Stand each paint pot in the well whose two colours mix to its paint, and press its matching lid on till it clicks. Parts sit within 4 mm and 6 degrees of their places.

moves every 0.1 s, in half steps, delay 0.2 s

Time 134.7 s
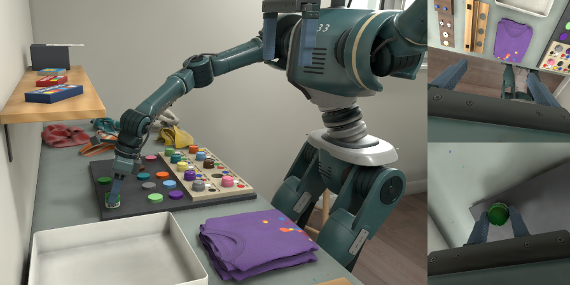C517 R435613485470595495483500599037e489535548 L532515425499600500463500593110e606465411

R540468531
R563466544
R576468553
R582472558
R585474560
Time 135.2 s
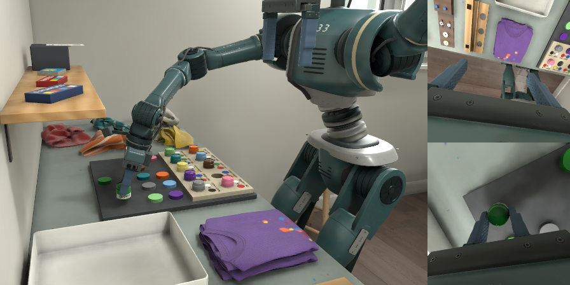C517 R445607492469595494483500599037e482528566 L532515425499600500463500593110e606465411

R585476560
R585482562
R587484562
R587486562
R587488560
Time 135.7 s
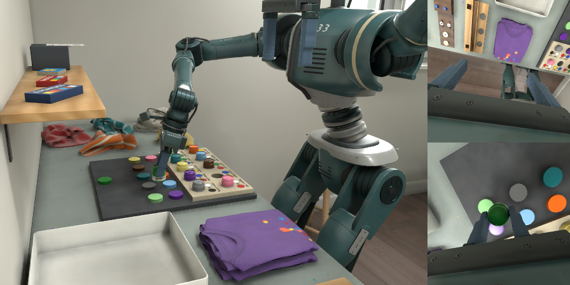C517 R468601509469595494483500599037e480523584 L532515425499600500463500593110e606465411

R587494560
R587498562
R587506562
R585514560e510518527
R572526549e507522518
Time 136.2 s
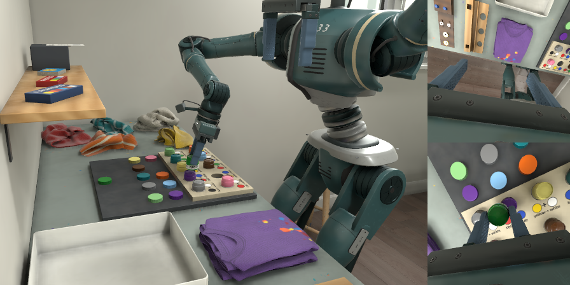C517 R491599525469595495483500599037e483524596 L532515425499600500463500593110e606465411

R555536538
R532536524
R515528511
R504518502
hold
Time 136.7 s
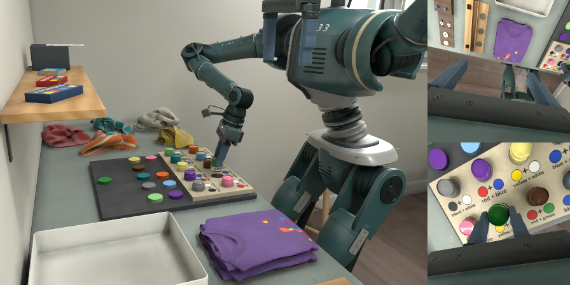C517 R505607535469595495483500599037e484530599 L532515425499600500463500593110e606465410

hold
hold
hold
R498504500
R498508500
R500516500
